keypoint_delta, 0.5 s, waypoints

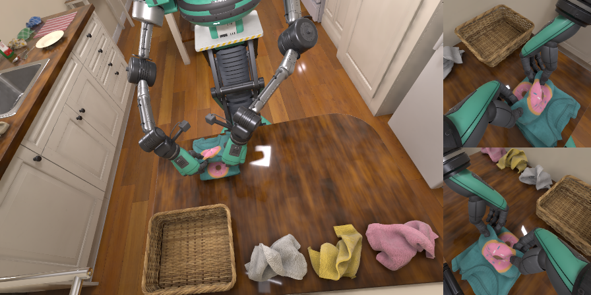R -213 668 404, 18 81 56, 44 44 -78, 1, tips 18 40 124, 23 57 127, 3 56 126, -13 50 122, -28 50 110. L -123 669 421, -27 80 54, 31 -45 83, 1, tips 16 -43 122, 16 -60 126, 3 -58 125, -13 -52 122, -28 -54 109. Base. Camera 1556, -17 82 55, 98 20 0

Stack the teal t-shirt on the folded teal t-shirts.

R500531499502501497498497504t503535481i495475489m501489495r500499500l500500500 L499530499499502496502498504t504471484i504523490m501509495r500500500l500500500 B500500500
